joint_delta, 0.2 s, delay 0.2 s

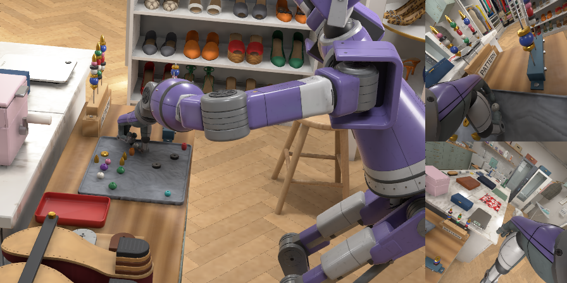R joints 150 58 -68 87 -96 103 -152, 517 -324 421, 0 0 -100, 100 0 0, 96, tips 15 -12 123, 21 106 124, 4 106 125, -13 107 122. L joints 117 34 -103 94 68 -38 25, 578 29 6, 2 -2 -100, -71 71 -2, 13, tips 17 -27 107, 17 -67 108, 6 -43 74, -10 -40 66. Torso joints 346. Base. Camera 343 1640 879, 2 -89 -46, -99 -7 9

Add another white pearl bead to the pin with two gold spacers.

L500500500500500500500491t500495500i501510500m500500499r500500500 B500500500
